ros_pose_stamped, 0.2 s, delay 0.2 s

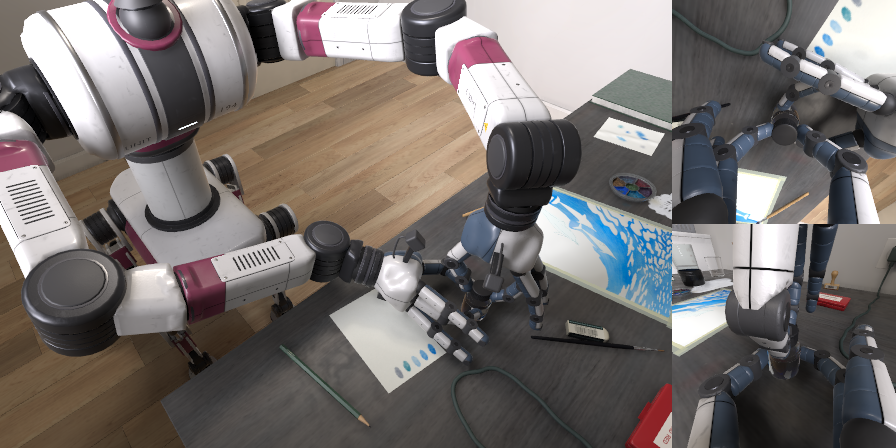R 786 173 770, 79 56 -23, 59 -80 9, 31, tips 0 -25 145, 23 84 143, 0 23 146, -23 87 141. L 795 179 801, 0 0 -100, -92 -38 0, 22, tips 0 22 144, 23 -77 145, 0 -18 146, -23 -79 145. Camera 943 -201 1296, -56 44 -70, 65 76 -4
right_pose: {position: {x: 0.7860, y: 0.1729, z: 0.7696}, orientation: {x: -0.735, y: -0.272, z: -0.600, w: 0.162}}
right_gripper: {position: 0.0306}
right_thumb: {thumb_x: 0.0000, thumb_y: -0.0251, thumb_z: 0.1447}
right_index: {index_x: 0.0230, index_y: 0.0841, index_z: 0.1431}
right_middle: {middle_x: 0.0000, middle_y: 0.0231, middle_z: 0.1462}
right_ring: {ring_x: -0.0230, ring_y: 0.0870, ring_z: 0.1412}
left_pose: {position: {x: 0.7954, y: 0.1785, z: 0.8015}, orientation: {x: -0.831, y: 0.557, z: 0.000, w: 0.000}}
left_gripper: {position: 0.0224}
left_thumb: {thumb_x: 0.0000, thumb_y: 0.0218, thumb_z: 0.1441}
left_index: {index_x: 0.0230, index_y: -0.0772, index_z: 0.1449}
left_middle: {middle_x: 0.0000, middle_y: -0.0184, middle_z: 0.1457}
left_ring: {ring_x: -0.0230, ring_y: -0.0795, ring_z: 0.1450}

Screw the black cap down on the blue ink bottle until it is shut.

right_pose: {position: {x: 0.7862, y: 0.1727, z: 0.7692}, orientation: {x: -0.734, y: -0.274, z: -0.599, w: 0.164}}
right_gripper: {position: 0.0154}
right_thumb: {thumb_x: 0.0000, thumb_y: 0.0015, thumb_z: 0.1334}
right_index: {index_x: 0.0230, index_y: 0.0892, index_z: 0.1395}
right_middle: {middle_x: 0.0000, middle_y: -0.0175, middle_z: 0.1254}
right_ring: {ring_x: -0.0230, ring_y: 0.0867, ring_z: 0.1415}
left_pose: {position: {x: 0.7954, y: 0.1786, z: 0.8005}, orientation: {x: -0.811, y: 0.585, z: 0.000, w: 0.000}}
left_gripper: {position: 0.0076}
left_thumb: {thumb_x: 0.0000, thumb_y: -0.0047, thumb_z: 0.1318}
left_index: {index_x: 0.0230, index_y: -0.0773, index_z: 0.1448}
left_middle: {middle_x: 0.0000, middle_y: 0.0180, middle_z: 0.1244}
left_ring: {ring_x: -0.0230, ring_y: -0.0794, ring_z: 0.1451}
